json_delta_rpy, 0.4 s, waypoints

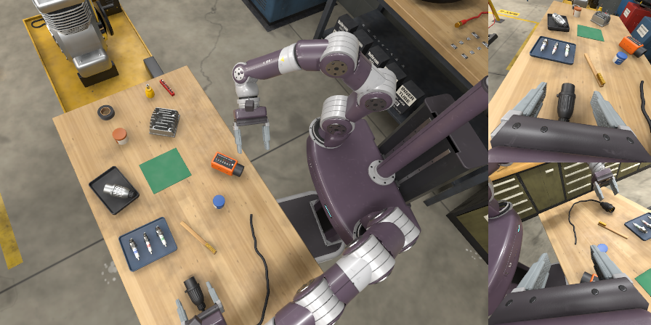R 349 -164 214, 7 81 -58, 100 -8 1, 77. L 620 201 86, 18 -80 -57, -97 -23 2, 85. Base. Camera 566 225 1060, -19 -37 -91, -96 27 9

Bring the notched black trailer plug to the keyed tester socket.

{"right": {"position": {"x": 0.2, "y": -0.8, "z": -0.2}}, "left": {"position": {"x": -1.2, "y": -8.1, "z": -34.1}, "grip": 0.76}}
